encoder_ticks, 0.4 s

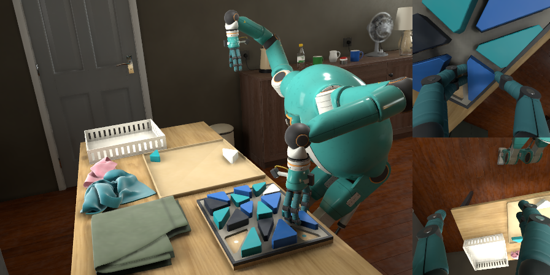R joints 84 131 -14 108 -45 116 120, 299 -400 1093, 0 0 -100, 0 100 0, 126, tips 0 -75 146, 12 74 147, -12 74 147. L joints 112 127 -95 112 -78 74 -132, 357 540 797, 0 1 -100, -75 -66 0, 44, tips 0 31 145, 12 -31 147, -12 -31 147. Torso joints 319. Base. Camera 717 1387 1361, -13 -94 -33, -98 16 -9
3002,3534,1884,3281,1542,3364,3410,126,0,-75,146,12,74,147,-12,74,147,3317,3494,962,3317,1165,2888,552,44,0,31,145,12,-31,147,-12,-31,147,319,0,0,2048

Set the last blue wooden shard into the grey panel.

3002,3534,1884,3281,1542,3364,3410,126,0,-75,146,12,74,147,-12,74,147,3321,3501,983,3317,1172,2911,550,56,0,39,145,12,-38,147,-12,-38,147,319,0,0,2048
